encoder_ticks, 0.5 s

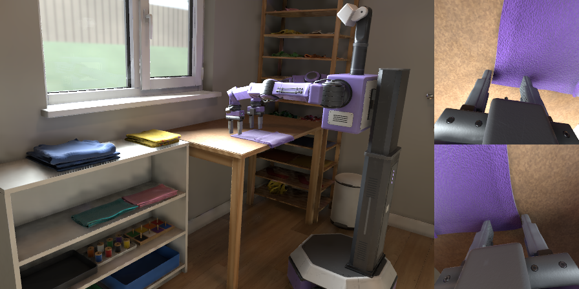R joints 97 3 49 37 -23 -91 -37, 648 -119 808, -8 0 -100, 100 -1 -8, 50. L joints 91 3 67 35 -38 -98 -32, 647 101 808, -7 1 -100, -100 1 7, 50. Torso joints 669. Base. Camera -462 1709 1243, 59 -77 -25, -79 -62 3
3147,2083,2608,2472,1784,1009,1624,50,3081,2085,2808,2443,1611,933,1685,50,669,0,0,2048

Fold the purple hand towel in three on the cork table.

3116,2066,2605,2431,1782,1014,1603,50,3060,2070,2801,2412,1605,947,1667,50,669,0,0,2048
